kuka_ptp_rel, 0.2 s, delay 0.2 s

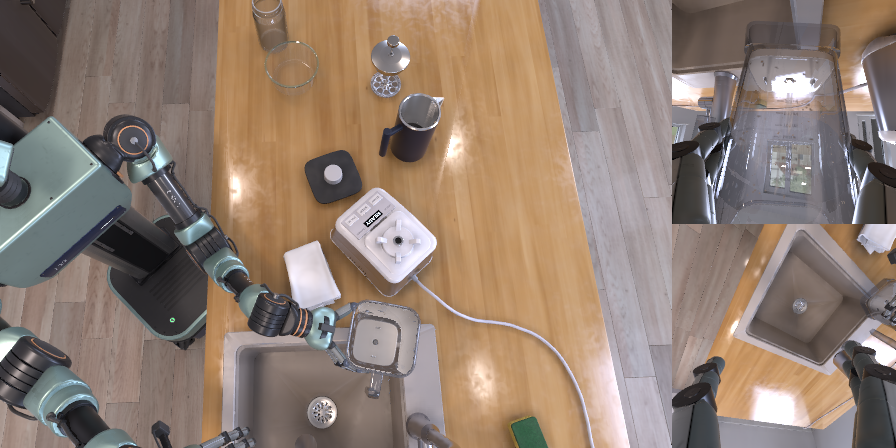R joints 105 -12 18 7 -108 -65, 701 -78 506, 24 11 -97, 16 97 15, 126, tips 0 -75 146, 12 74 147, -12 74 147. L joints 46 -10 85 -38 -75 -65, 758 279 355, 76 45 -46, -51 86 0, 113, tips 0 69 145, 12 -59 147, -12 -62 148. Torso joints 655. Camera 750 188 1426, -20 22 -96, 74 68 0

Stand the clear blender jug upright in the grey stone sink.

R: PTP_REL {A1 0.18, A2 0.02, A3 -0.39, A4 0.04, A5 0.20, A6 -0.02}
L: PTP_REL {A1 0.79, A2 -0.03, A3 -1.43, A4 2.03, A5 0.59, A6 -0.37}
L: GRIP(98.0)
